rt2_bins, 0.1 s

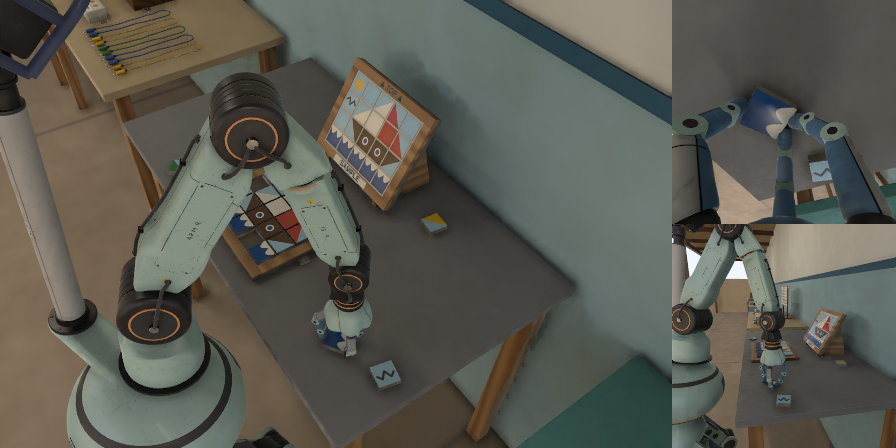R 221 -225 19, 0 0 -100, 27 -96 0, 37, tips 0 -52 147, 11 8 148, -11 8 148. Base. Camera -298 -577 1074, 54 40 -74, 60 -80 1

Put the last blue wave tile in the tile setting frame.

0 128 128 128 128 128 128 216 128 128 128 128 128 128 128 128 128 128 128 128
